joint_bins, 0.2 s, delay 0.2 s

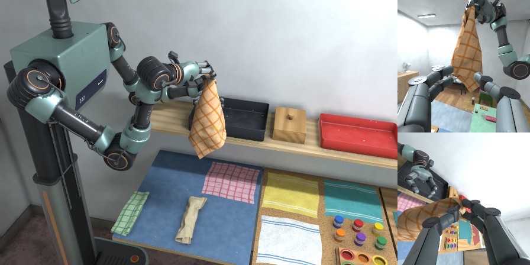R joints 46 -6 116 50 -102 12, 558 -22 1500, 47 82 -33, 57 0 82, 0, tips 0 -7 146, 12 3 148, -12 1 146. L joints 13 17 96 113 -71 16, 539 111 1314, 26 -95 18, -97 -26 0, 37, tips 0 28 146, 12 -27 147, -12 -27 147. Torso joints 939. Base. Camera 754 -1015 1975, -18 80 -56, 97 23 2

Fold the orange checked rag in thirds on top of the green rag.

127 133 128 139 132 125 1 128 128 128 128 128 128 128 128 128 128 129 127 130 125 128 76 128 128 128 128 128 128 128 128 128 128 128 128 128
